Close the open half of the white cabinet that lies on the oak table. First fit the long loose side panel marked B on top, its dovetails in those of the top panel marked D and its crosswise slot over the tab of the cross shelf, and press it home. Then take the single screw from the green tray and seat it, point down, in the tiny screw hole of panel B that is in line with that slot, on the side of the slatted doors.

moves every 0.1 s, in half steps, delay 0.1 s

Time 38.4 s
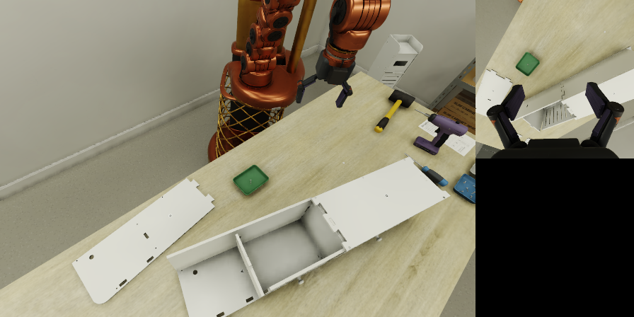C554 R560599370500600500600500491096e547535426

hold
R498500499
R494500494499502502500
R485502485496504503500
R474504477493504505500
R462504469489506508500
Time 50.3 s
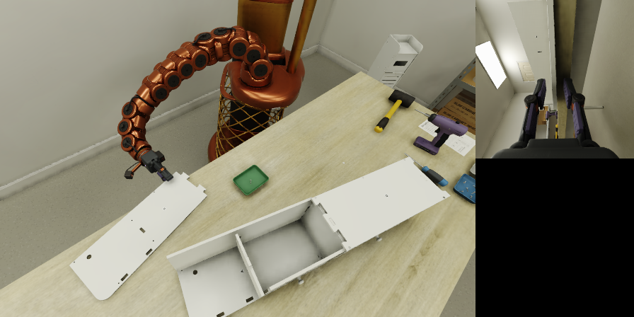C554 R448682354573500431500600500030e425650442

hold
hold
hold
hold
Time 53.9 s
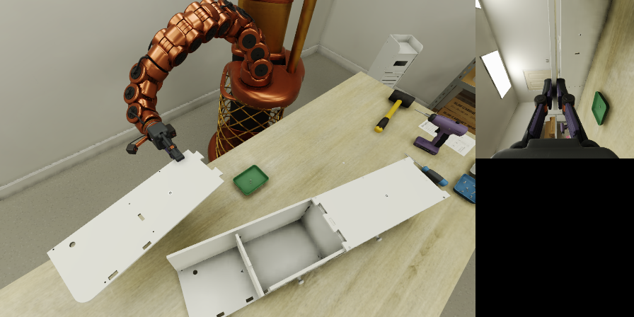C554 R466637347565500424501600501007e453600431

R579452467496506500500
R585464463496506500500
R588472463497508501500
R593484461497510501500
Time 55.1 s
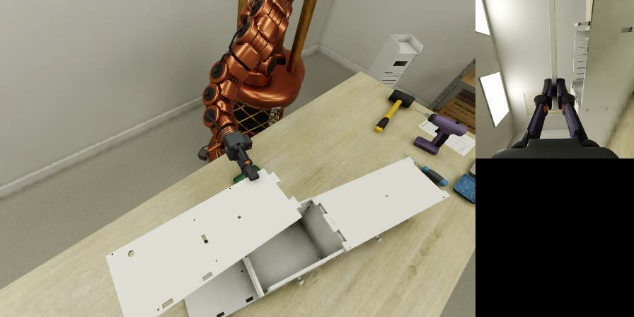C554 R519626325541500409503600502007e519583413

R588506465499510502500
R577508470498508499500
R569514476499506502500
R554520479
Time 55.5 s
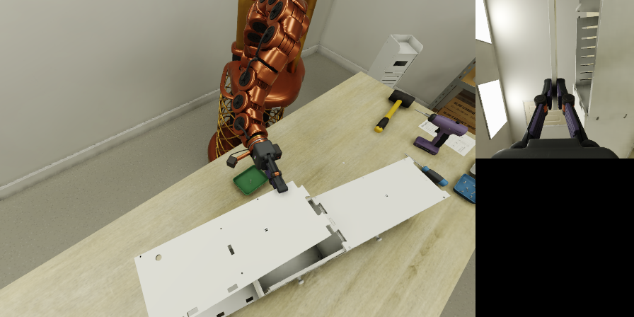C554 R536627318533500405505600502007e536583411

R542522484497502501500
R529522488
R522518493
R512512495498498504500
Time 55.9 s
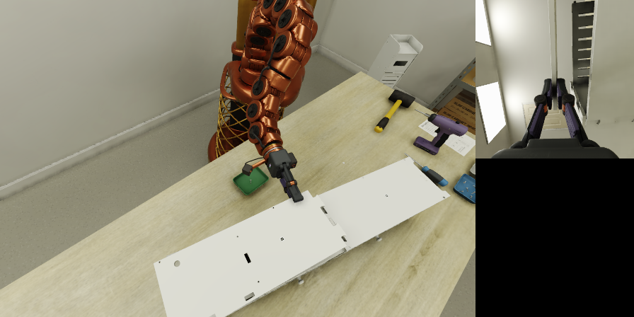C554 R546632314531500405505600502007e544586409

R508508497
hold
hold
hold
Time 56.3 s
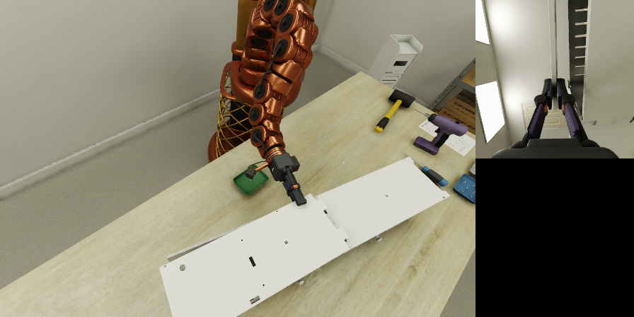C554 R547634314531501405505600502007e545588408

Re491496500
R500498500498500504500e484488501
R500498500e477486497
Re475488496
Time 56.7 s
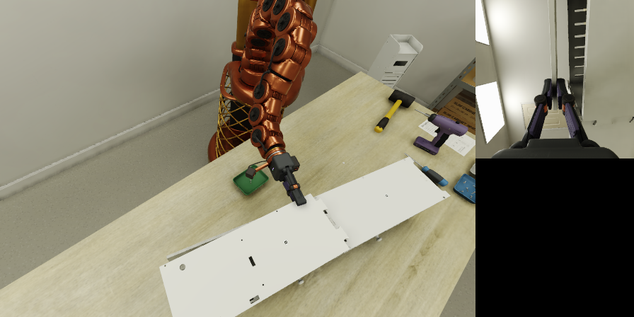C554 R547634314531501405505600503007e543587408

Re473490495
Re473492495
Re471492496
Re474494498
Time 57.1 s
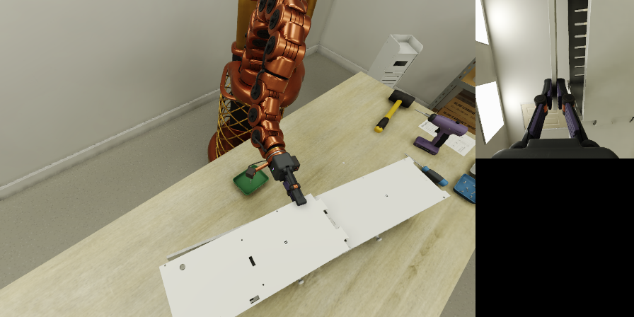C554 R547634314531501405504600503007e537584406

hold
hold
hold
R495508497500504500500
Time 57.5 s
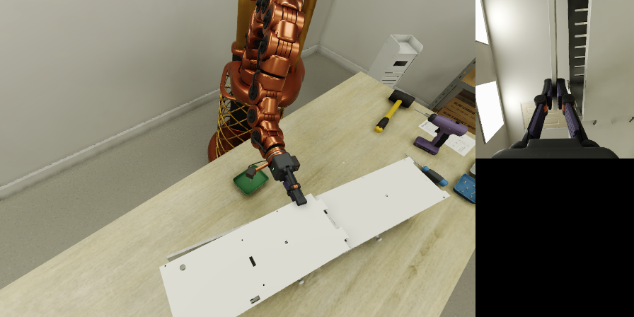C554 R548634314531501405504600503007e534583406

R494518494502506501500
R497522496502506501500
R501518498
R504512502
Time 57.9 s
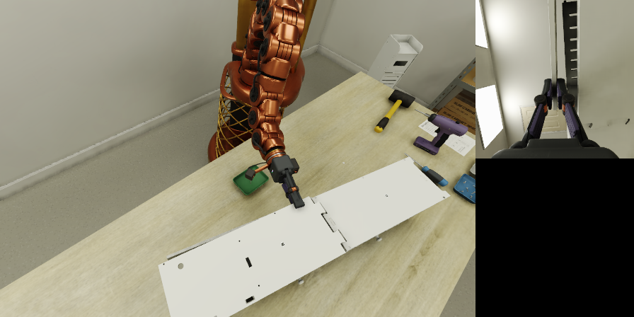C554 R547637313528503404505600505007e535585405

R507506504
R512502507
R515500506
R515500506
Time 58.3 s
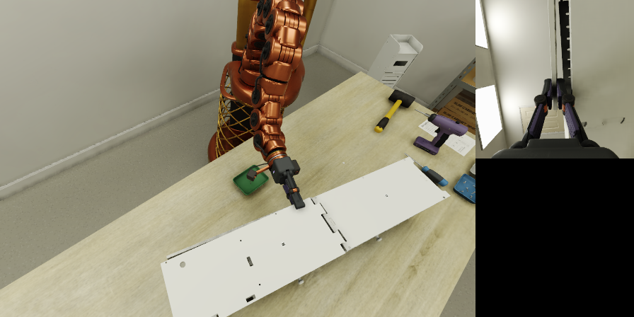C554 R548639314528502404505600504007e536586405

R512502504
R507502504501498498500
R503500504
R500500504
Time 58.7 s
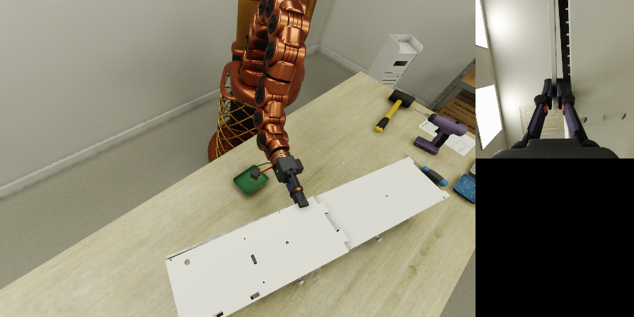C554 R551639314528502404505600504007e538586405

R497502505
hold
R498504504499502497500
R500506500497502496500
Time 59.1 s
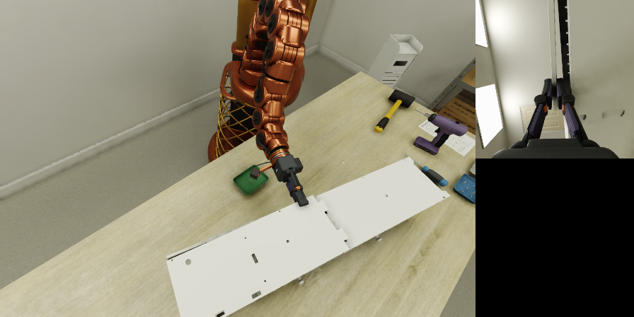C554 R551639315529502404505600504007e538586406

R501504498495502497500
R503504499
R502502501497500501500
hold
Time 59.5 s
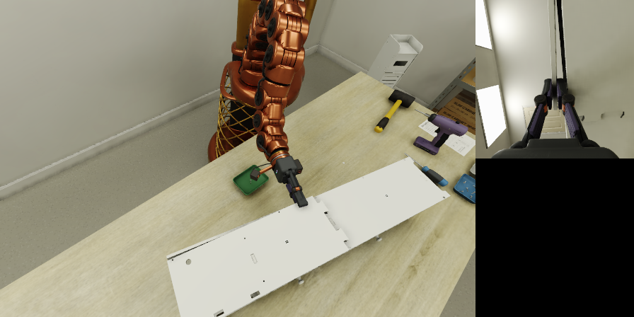C554 R551640315527499404508600502007e538588405

hold
R502500501499500502510
R502500501499500502506
hold
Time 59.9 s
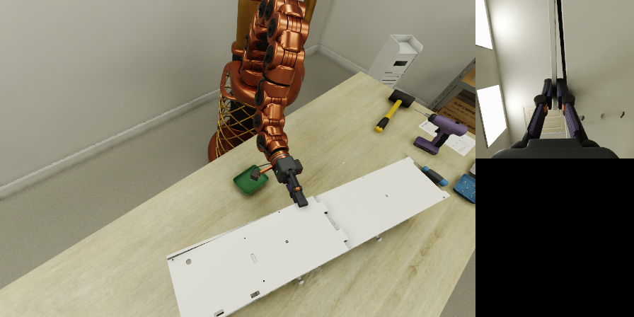C554 R551640315527499404508600501009e538589404

R500502500
R500504500501500503500
R502504501504500509500
R503502504513498514500
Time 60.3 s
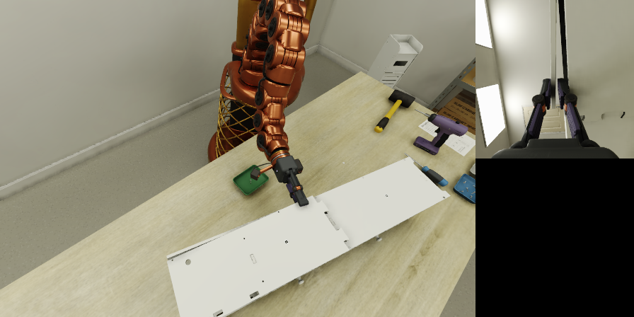C554 R551640315527500404506600501012e539588405

R501500507527498517500
R502496510538500518500
R502490513545500517500e494414537
R502488513547500514503
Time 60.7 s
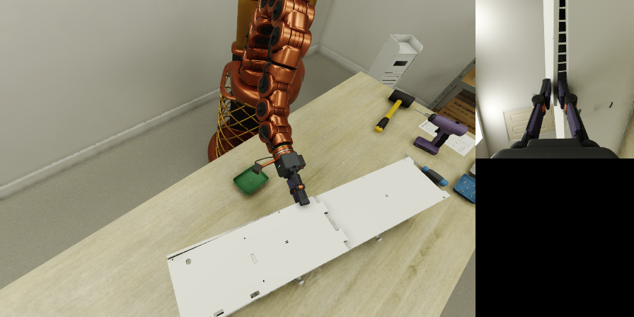C554 R552640317527523407494597522013e541579409

R501490512544500512500
R502490510539500512512e468444513
R502492505529502509500
R500498504519502508500
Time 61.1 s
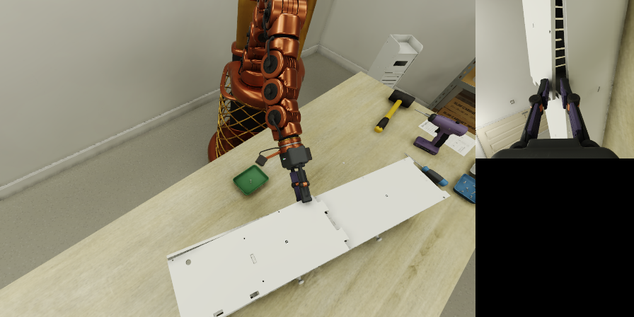C554 R552637319525551417486586549023e535564414

R501500503512502504500
R503494499510500503500
R504494500510500503500
R500504504512502504512
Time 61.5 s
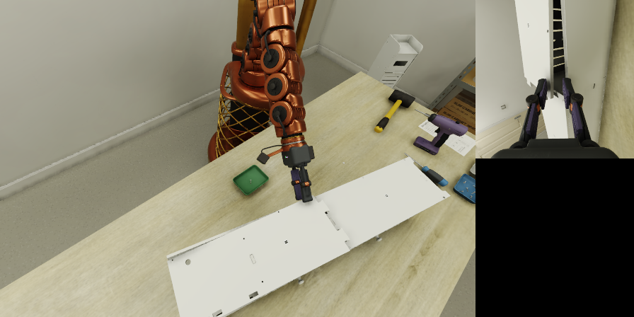C554 R552637319523558422484581556026e527562414

R500510504512502504500
R503518504513500505519
R507526504513500505500
R506526501512500504508
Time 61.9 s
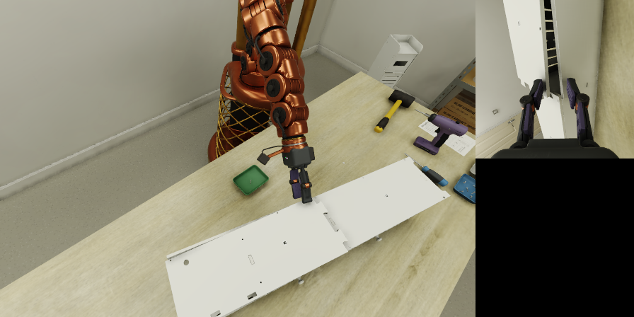C554 R552640321521566428482575564044e520566414

R504520497
R504514500504500502500
R504508500
hold
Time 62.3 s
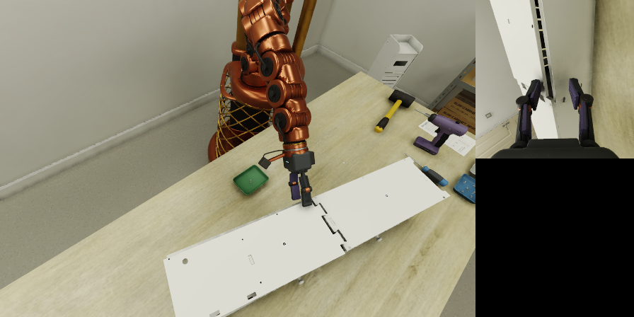C554 R553644321520569431481572567048e520570413

hold
R505502503
R510502503
R512502504
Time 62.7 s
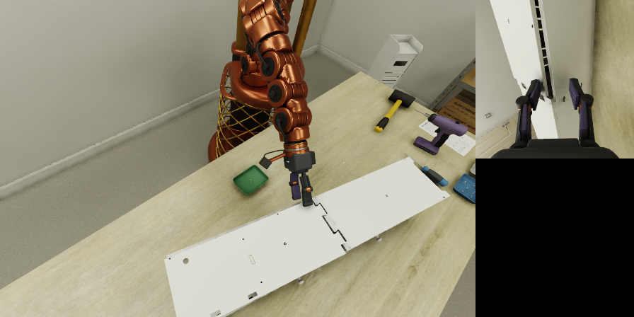C554 R553644321520569431481572566049e521569413

R509502505
R503502508
R499502511
R495502513
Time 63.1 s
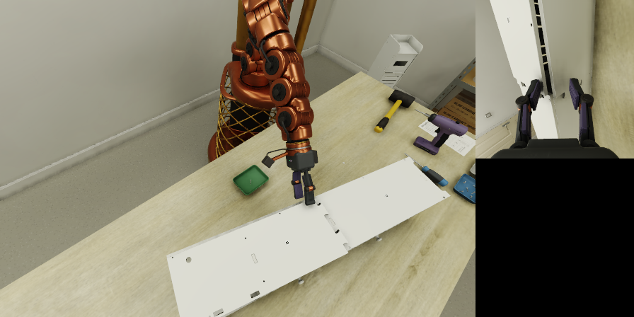C554 R555644322520569430481572566049e523568413

R496502512
R498504504
R502504496
R506504492
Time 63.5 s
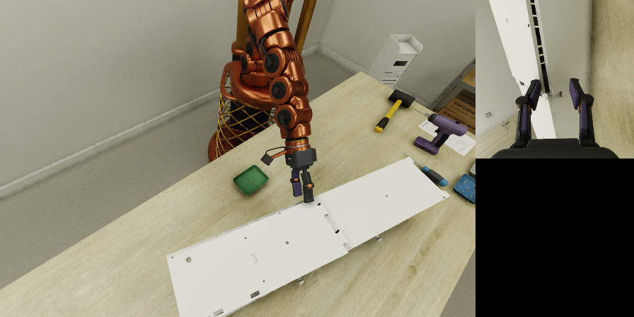C554 R554644323520569430481572566049e523567414

R507504490
hold
hold
hold
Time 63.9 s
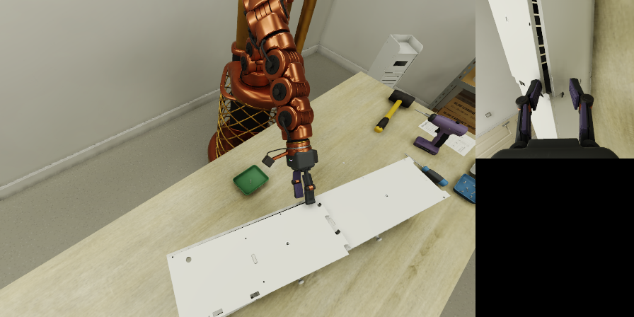C554 R555644322520569430481572566049e523567413

R500504500
R499502502
R500502504
R499502506
R496502507
R496502507e493502505
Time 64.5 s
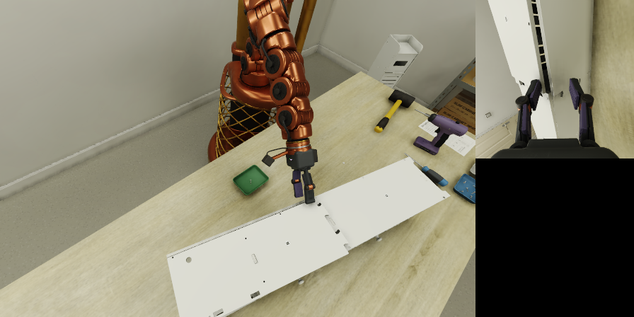C554 R555644323520569430481572566049e523567413

Re494504503
hold
hold
R501502503
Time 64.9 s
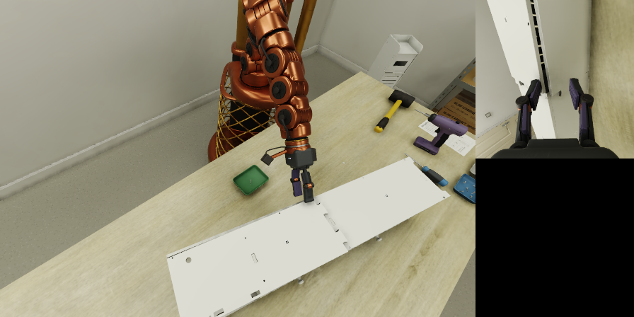C554 R555644324520569431481572566049e523567414

hold
R500502504
R500502504
R500502504
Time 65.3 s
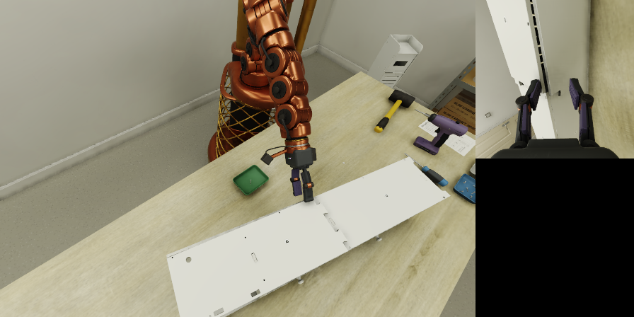C554 R554644324520569431481572566049e523567414

R500500504
hold
hold
hold
R503502499
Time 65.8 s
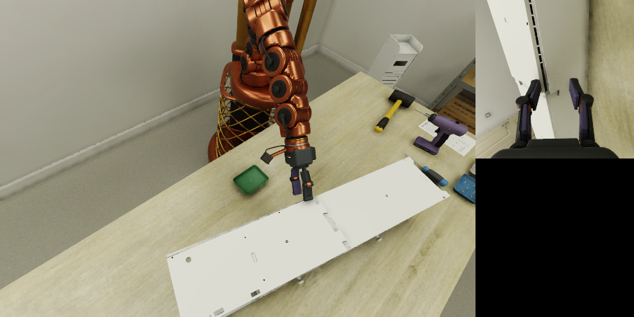C554 R554644325520569431481572567049e523566415

R504502497
R505502496
R505504496
hold
hold
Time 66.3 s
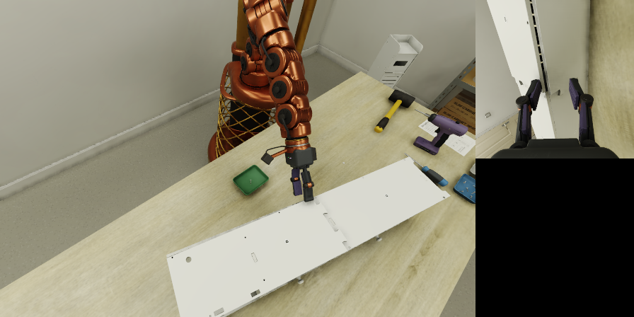C554 R555644324520569431481572566049e523567414

R505502496
R506502494
R506504492
R505502491
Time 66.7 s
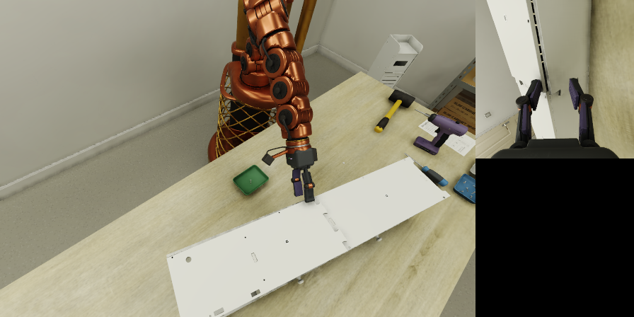C554 R555644324520569431481572566048e523567414

R505502491
R505502491
hold
hold
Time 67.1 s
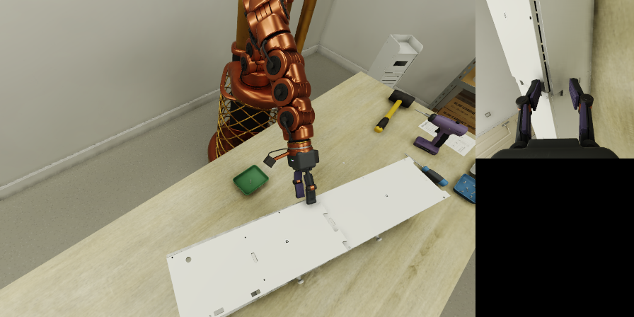C554 R556644322520569431481572566048e524568413

hold
hold
R499502502
R498502504
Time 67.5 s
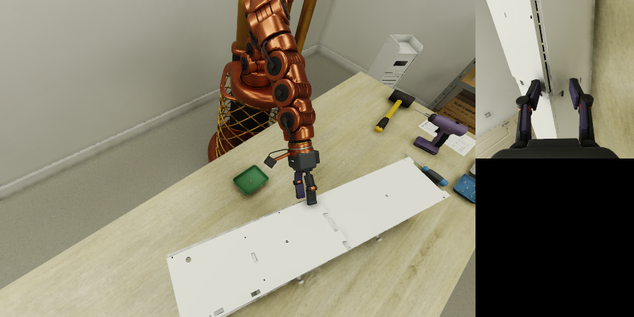C554 R557644322520569431480572566048e524568413

R499502506
R499502506
hold
hold
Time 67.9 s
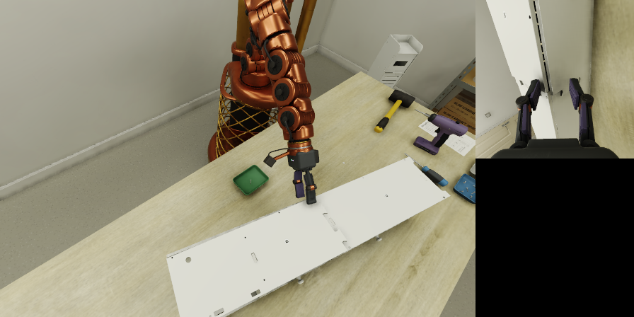C554 R556644323520569431481572566049e524567413

R501502503
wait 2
R504502502
R505502503
R508502502
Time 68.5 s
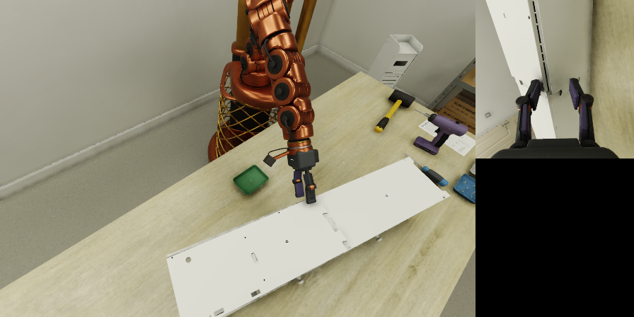C554 R556644323520569431481572566049e525567413

hold
R506502501
hold
hold
